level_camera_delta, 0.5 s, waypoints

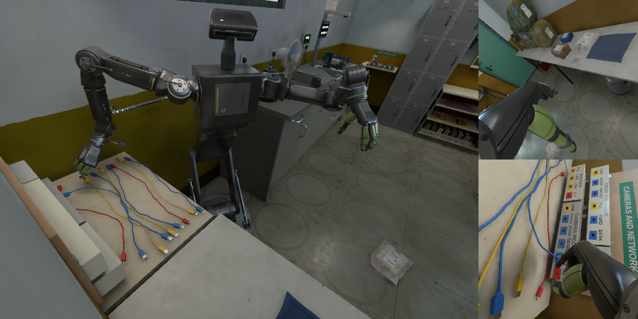R -638 678 733, -62 74 -25, 38 1 -92, 13, tips 16 27 124, 15 67 125, 6 43 74, -10 40 65, -21 39 60. L 446 372 679, 0 100 0, -39 0 92, 96, tips 15 12 123, 21 -106 124, 4 -106 125, -13 -107 122, -28 -104 102. Base. Camera 763, 5 59 80, 100 -9 0

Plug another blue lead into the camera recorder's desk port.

R493499562499567501499t500500500i500500500m500500500r500501501l500500500 B500500500
